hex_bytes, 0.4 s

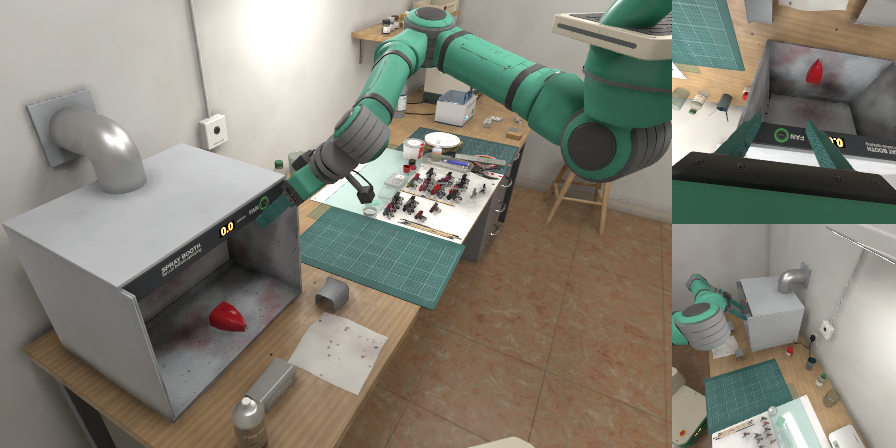R -113 476 755, -57 74 34, -52 0 -86, 83. Camera 770, 1 56 83, 100 -1 0

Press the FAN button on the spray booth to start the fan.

7D97D67CB800800800590
